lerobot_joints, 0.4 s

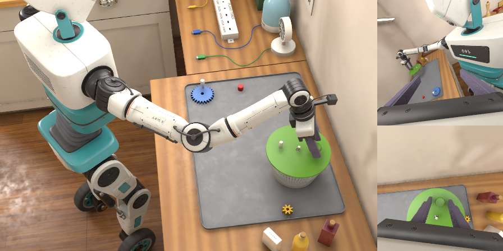R joints 68 74 -34 57 -124 96 22, 447 -736 1070, 23 -26 -94, -76 -65 -1, 52. L joints 86 38 -45 93 -38 91 -64, 349 52 1299, -40 -80 -44, -75 56 -34, 128. Torso joints 391. Base. Camera -345 -1171 2299, 36 49 -79, 76 -65 -6
{"right_j1.pos": 68.2, "right_j2.pos": 73.5, "right_j3.pos": -33.9, "right_j4.pos": 57.0, "right_j5.pos": -123.9, "right_j6.pos": 96.4, "right_j7.pos": 22.1, "right_grip.pos": 40, "left_j1.pos": 85.9, "left_j2.pos": 38.3, "left_j3.pos": -44.6, "left_j4.pos": 92.9, "left_j5.pos": -38.2, "left_j6.pos": 90.8, "left_j7.pos": -63.7, "left_grip.pos": 100, "t1.pos": 390.7, "forward.pos": 0.0, "left.pos": 0.0, "turn_left.pos": 0.0}

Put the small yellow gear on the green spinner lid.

{"right_j1.pos": 73.4, "right_j2.pos": 74.6, "right_j3.pos": -33.6, "right_j4.pos": 57.0, "right_j5.pos": -128.7, "right_j6.pos": 103.9, "right_j7.pos": 32.3, "right_grip.pos": 40, "left_j1.pos": 85.9, "left_j2.pos": 38.2, "left_j3.pos": -44.7, "left_j4.pos": 92.9, "left_j5.pos": -38.2, "left_j6.pos": 90.8, "left_j7.pos": -63.6, "left_grip.pos": 100, "t1.pos": 390.7, "forward.pos": -0.1, "left.pos": 0.0, "turn_left.pos": 0.0}
